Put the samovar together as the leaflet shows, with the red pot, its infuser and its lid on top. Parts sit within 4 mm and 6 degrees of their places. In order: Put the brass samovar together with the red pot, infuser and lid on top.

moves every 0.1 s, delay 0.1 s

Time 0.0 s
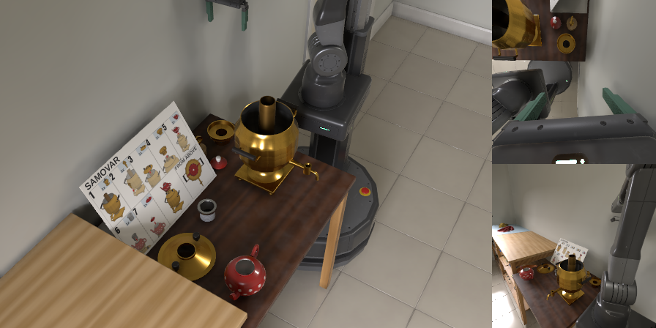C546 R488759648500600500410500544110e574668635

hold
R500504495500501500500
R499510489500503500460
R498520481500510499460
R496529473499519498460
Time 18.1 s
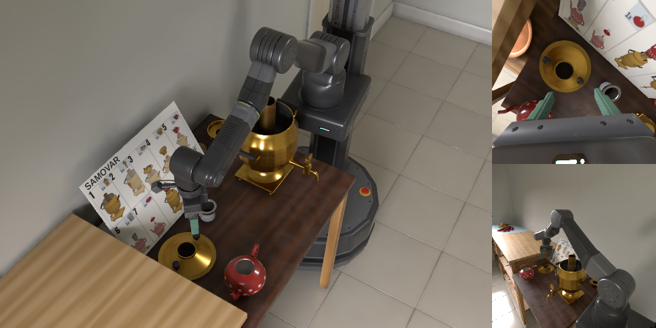C546 R463828496500600500480500598079e519725555

R489536486
R492533490500499500500
R496529495
R499525498
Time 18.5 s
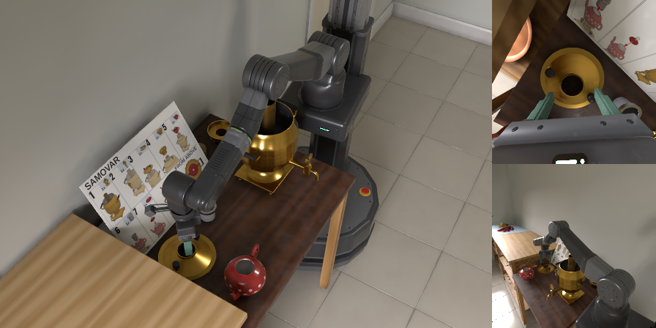C546 R459843491500600501479499598079e515739549

R500519500
R500511501
hold
hold
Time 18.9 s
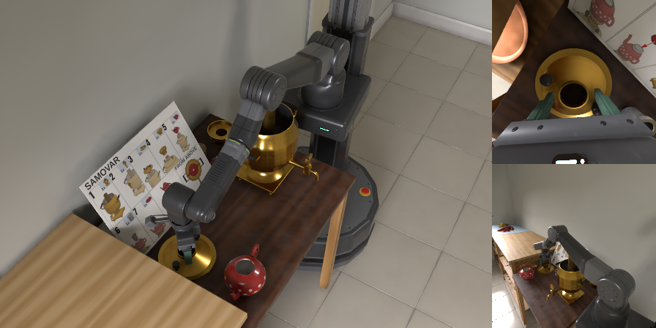C546 R459848491500600500479500598079e515743548

R501499500500500500467
hold
hold
hold
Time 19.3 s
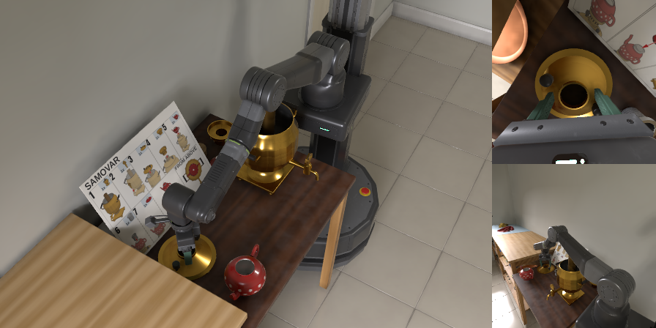C546 R459848491500600500479500598062e515743548

hold
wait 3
R501488502
R503476504
R507461508
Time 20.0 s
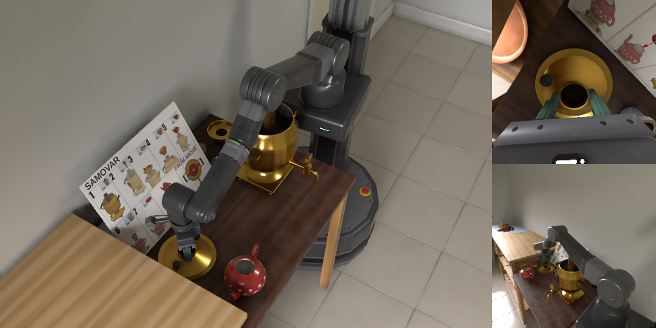C546 R459846491500600500479500598057e515739549

R512452514
R516447519500501500500
R518447522
R519449523500501500500
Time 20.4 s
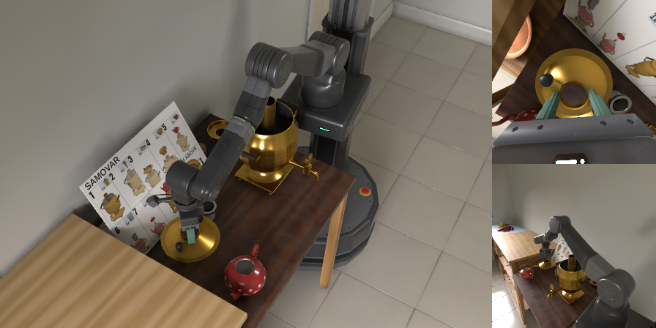C546 R464826497500600500479500598057e521719557

R519451524500502500500
R521452526
R522452528500501500500
R522453529500501500500
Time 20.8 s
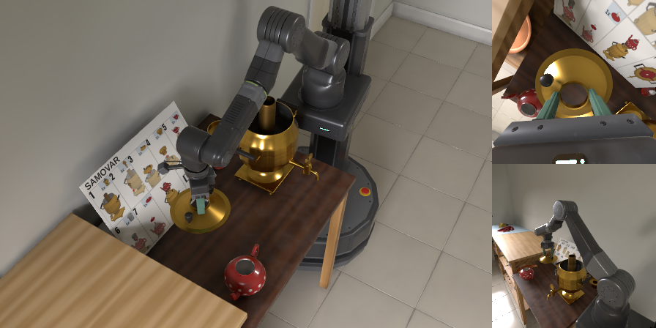C546 R472806508500600500481500598057e529700569

R522455529500502500500
R523456530
R524457532501502500500
R525458534
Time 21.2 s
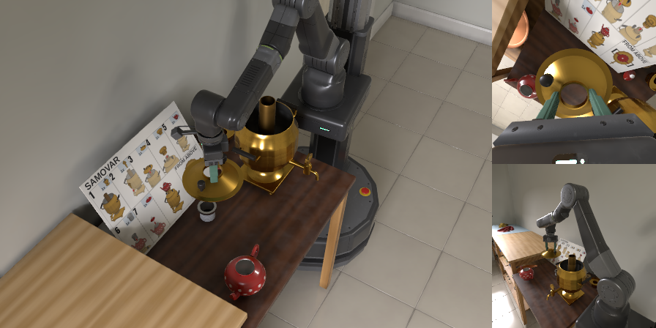C546 R482787520500600500483500599057e539686584

R526460534500502500500
R527462536
R527465537500501500500
R528469539
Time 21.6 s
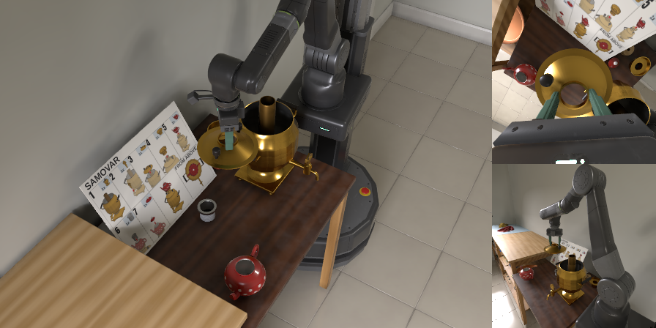C546 R493771535499600500486500599057e551675602

R530473541500502499500
R531479544
R531487546501502500500
R531498547
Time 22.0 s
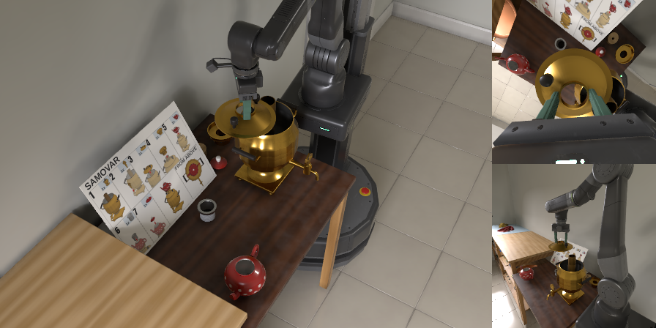C546 R505761553500600499488501599057e562669622

R530508545500501500500
R524516537
R518520528
R511516517
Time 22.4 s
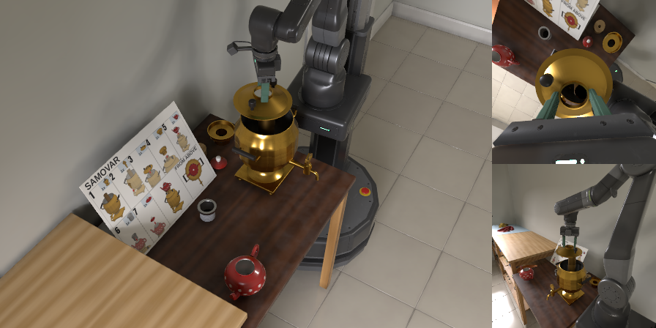C546 R517766570499600499489501599057e570668637

R506510509
R502504504
hold
hold
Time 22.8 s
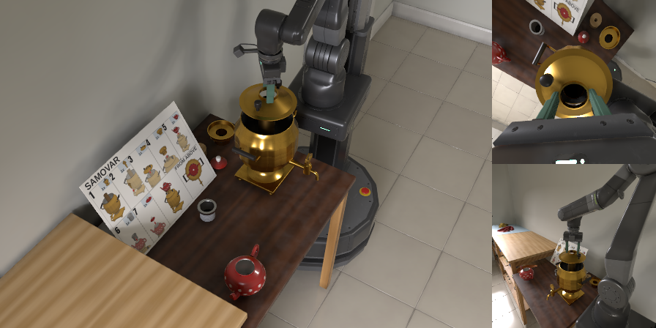C546 R519770574500600500489500599057e571668638

hold
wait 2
R499499499
hold
hold
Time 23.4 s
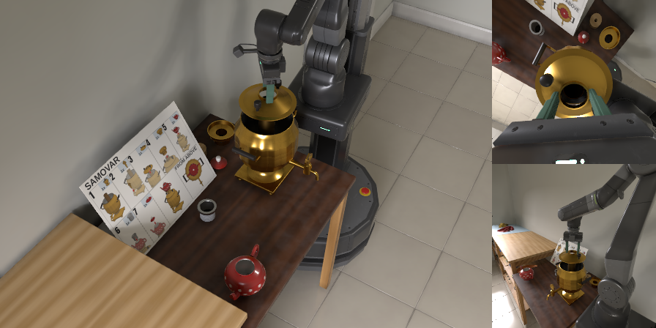C546 R519770574500600500489500599057e571668637

hold
R500507500
R500515500
R500520500
R500521500
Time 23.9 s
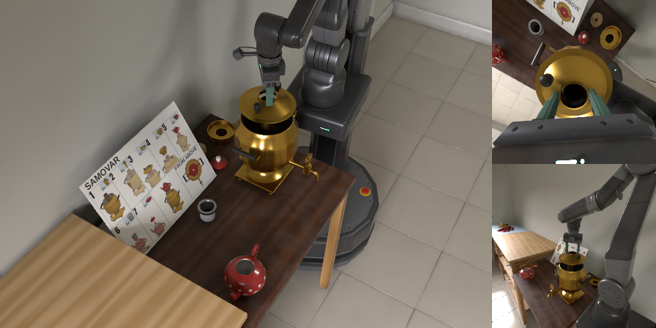C546 R519776574500600500489500599057e569668634

R500521500
R501519501
R501514501
R500509500
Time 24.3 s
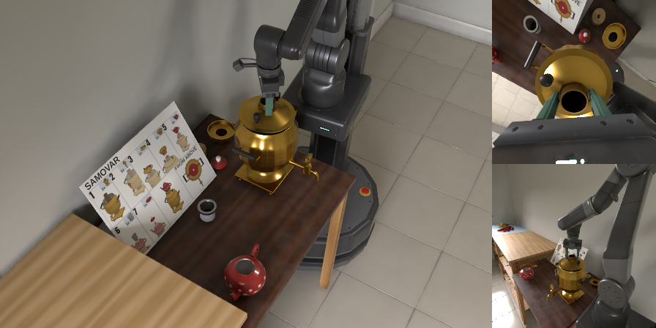C546 R519784574500600500489500599057e566668629

R500504500
hold
hold
R500501500500500500521
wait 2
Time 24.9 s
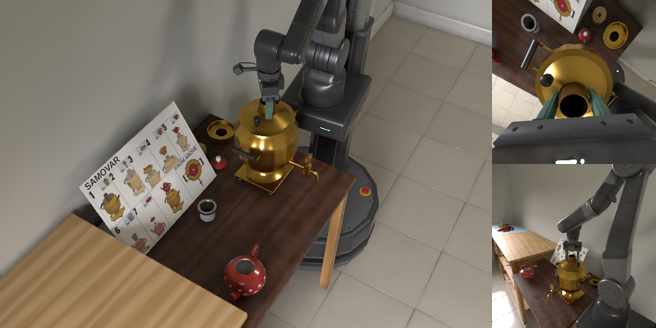C546 R519785574500600500489500599057e566668628

hold
hold
hold
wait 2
R501489500
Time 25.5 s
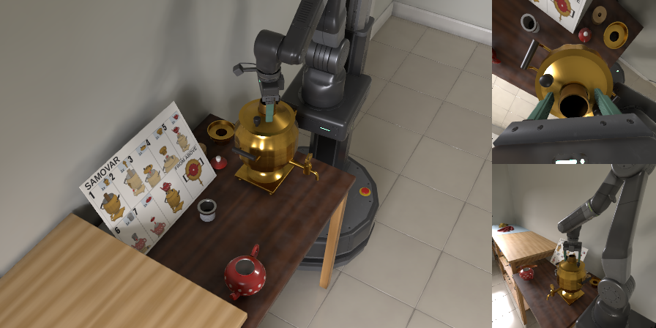C546 R519785574500600500489500599079e566669628

R499478501
R493468502
R484466503
R469476508
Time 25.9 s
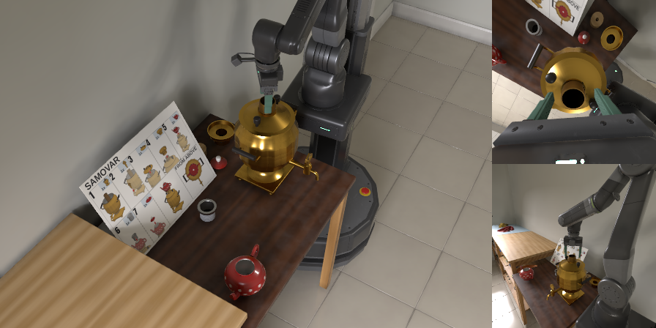C546 R515774574500600500489500599079e569668634

R456491514500499500500
R452507521
R455518526500498500532
R462527531501498500500
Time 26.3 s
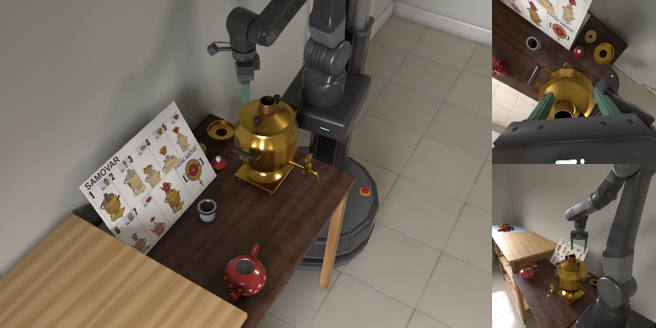C546 R497775583500600499487501599079e562669628

R468533534501498500500
R475538535500498501500
R481541534500498501500
R487545532501498501500
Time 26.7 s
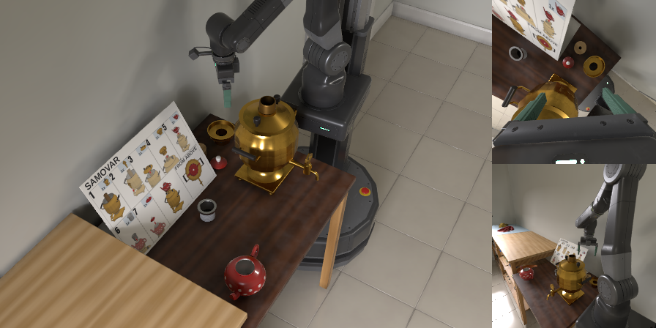C546 R485790597501600499485501599110e550671622

R490548530501498501500
R494550527500498500500
R496551524500498500500
R498553521500498501500
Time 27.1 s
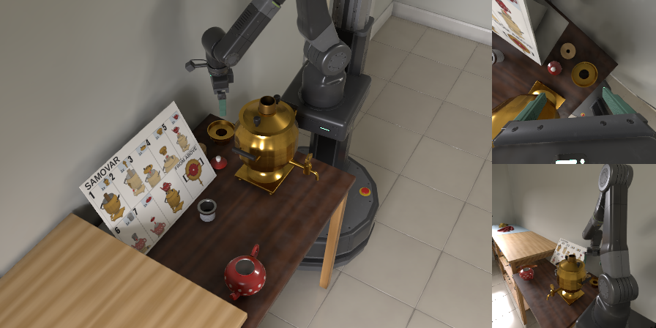C546 R481811609501600499482501598110e533676617

R500553518500498501500
R501549514
R502542511501499500500
R502530507
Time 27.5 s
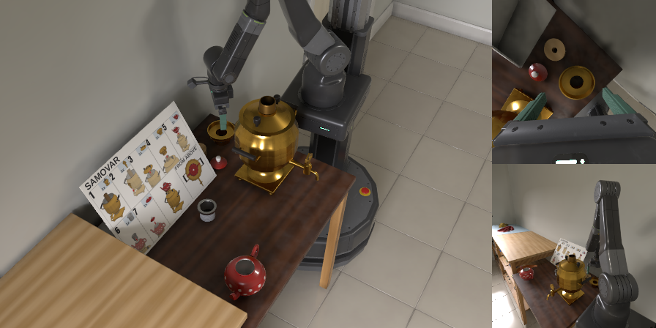C546 R481832615501600500479500598110e513687611

R502518504
R501508502
R501502501
hold
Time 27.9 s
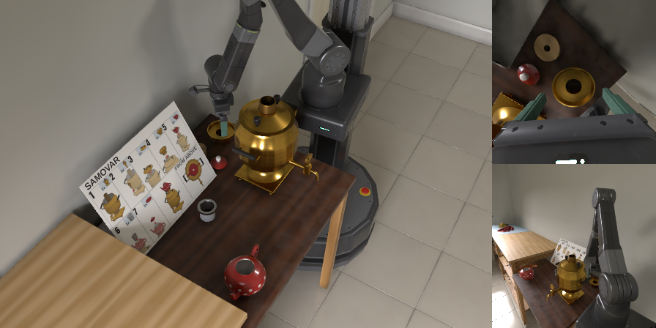C546 R481838616500600500479500598110e509691610

hold
hold
hold
R502499500
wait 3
R501506500
R501513500
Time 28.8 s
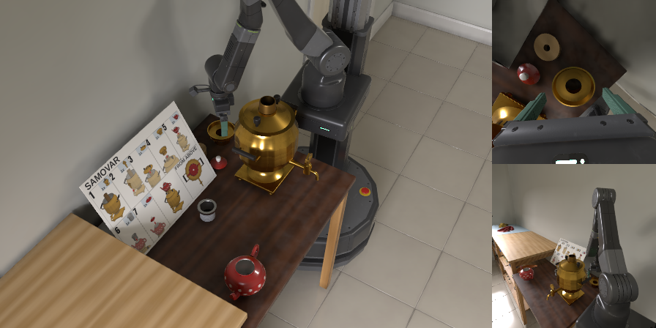C546 R482838616500600500479500598110e508691609

R500518499
R500519499
R500518500499499501500
R501515500
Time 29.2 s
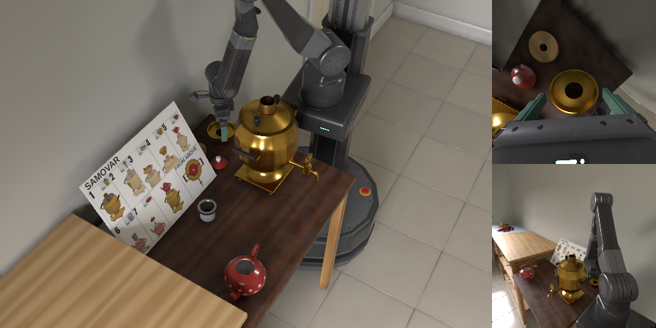C546 R482846616500600500479500598110e501698606

R501508500
hold
hold
R501499500500500500475
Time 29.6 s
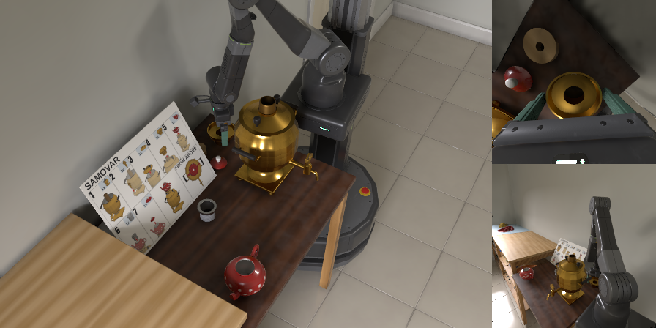C546 R482849616500600499478501598110e499700606

hold
hold
hold
hold
hold
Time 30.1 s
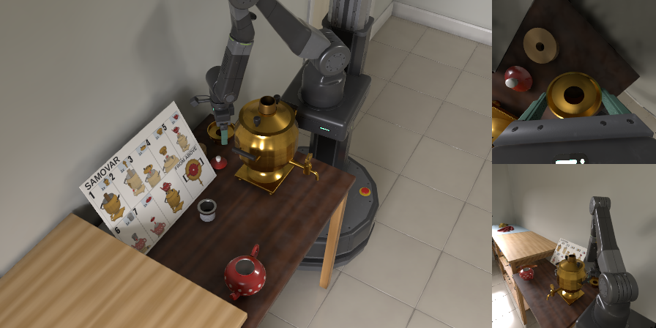C546 R482849616500600499479501598099e499700606

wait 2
R501490500
R501479500
R503465498
R504455495
R505449493
